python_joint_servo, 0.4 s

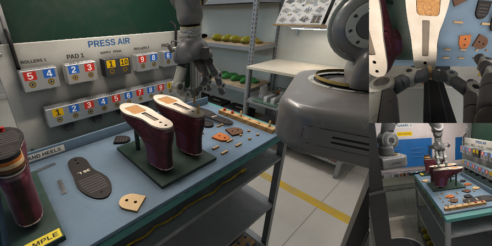R joints -2 15 -12 130 -11 41 90, 445 -78 242, -2 -6 -100, -34 -94 6, 1, tips 0 -13 157, 30 94 176, 0 11 159, -30 95 176. Torso joints 849. Base. Camera 108 547 479, 47 -78 -42, -86 -51 -2
arm.servo_j([-0.038, 0.267, -0.209, 2.273, -0.201, 0.717, 1.578])
arm.gripper.move(0.001)
arm.move_thumb(0.000, -0.013, 0.157)
arm.move_index(0.030, 0.094, 0.176)
arm.move_middle(0.000, 0.011, 0.159)
arm.move_ring(-0.030, 0.095, 0.176)
torso.move(0.849)
base.move(0.000, 0.000, 0.000)

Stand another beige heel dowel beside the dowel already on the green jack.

arm.servo_j([-0.045, 0.299, -0.198, 2.278, -0.173, 0.674, 1.595])
arm.gripper.move(0.000)
arm.move_thumb(0.000, 0.001, 0.147)
arm.move_index(0.030, 0.095, 0.176)
arm.move_middle(0.000, -0.012, 0.142)
arm.move_ring(-0.030, 0.095, 0.177)
